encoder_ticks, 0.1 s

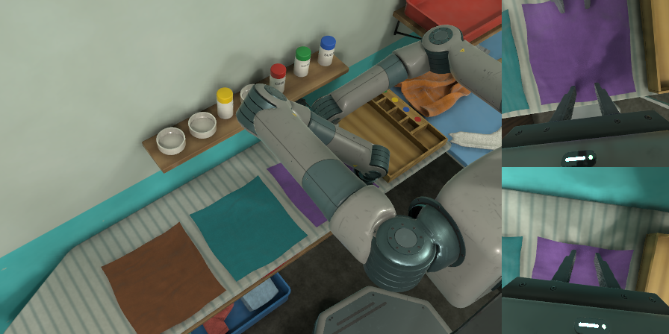R joints 80 9 -111 91 66 -66 85, 604 33 24, 20 2 -98, 9 -100 0, 45. L joints 88 6 -129 125 -127 68 -44, 411 19 24, 21 1 -98, 8 -100 0, 46. Torso joints 761. Base. Camera -121 665 1312, 49 -29 -82, -49 -87 2
2962,2153,783,3080,2803,1295,3021,45,3048,2120,579,3467,603,2826,1544,46,761,0,0,2048

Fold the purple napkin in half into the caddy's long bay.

2958,2153,782,3077,2799,1298,3021,45,3044,2120,577,3464,599,2825,1544,46,761,0,0,2048
